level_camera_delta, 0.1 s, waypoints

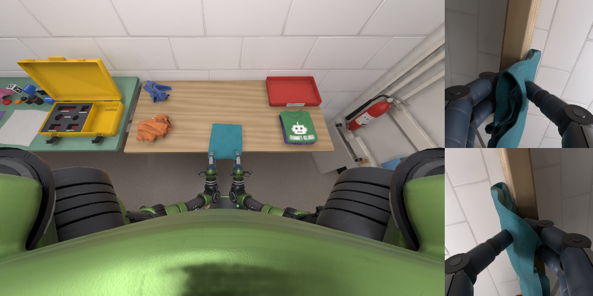R 83 834 327, -5 13 99, -10 99 -14, 7, tips 0 -14 146, 12 10 147, -12 10 147. L -57 834 326, 5 14 99, -9 -98 15, 8, tips 0 11 146, 12 -14 147, -12 -13 147. Base. Head 0 66. Camera 839, 0 91 40, 100 0 0

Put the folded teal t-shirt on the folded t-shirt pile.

R500497499499499500493t500506499i500493500m500492500 L500497500500500500492t500494500i500507500m500508499 B500500500 E502499
